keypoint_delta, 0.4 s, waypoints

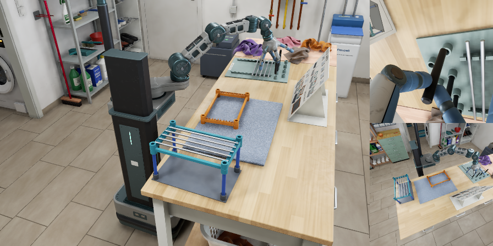R 531 789 1882, 41 91 10, -22 -1 98, 7, tips 0 -12 156, 109 0 149, 0 13 157, -107 0 151. Base. Camera 1812, -2 55 84, 100 4 0

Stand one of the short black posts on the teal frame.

R458477417497501495506500483t500525482i494500504m500462468r508500504 B500500500
